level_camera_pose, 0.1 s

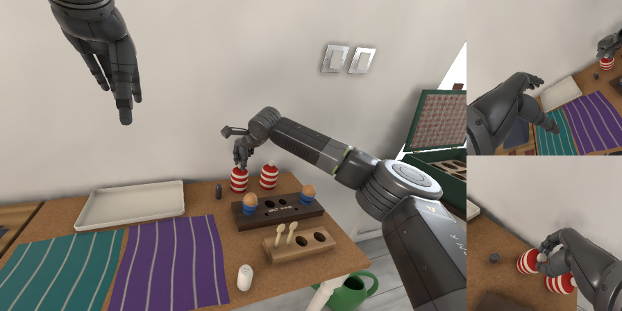R 51 367 566, 0 100 0, -30 0 95, 20, tips 15 27 125, 24 62 126, 6 61 126, -10 41 66, -21 39 59. L -166 96 310, 0 100 0, 32 0 -95, 96, tips 15 12 123, 21 -106 124, 4 -106 125, -13 -107 122, -28 -104 102. Base. Head -19 19. Camera 480, 3 51 86, 100 -7 0
R513592391500600500470500595020t500500500i500500500m500500500r500500500l500500500 L458524328500600500532500405096t500500500i500500500m500500500r500500500l500500500 B500500500 E500500

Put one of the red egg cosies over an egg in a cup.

R513592391500600500470500595003t500501500i500494500m500499500
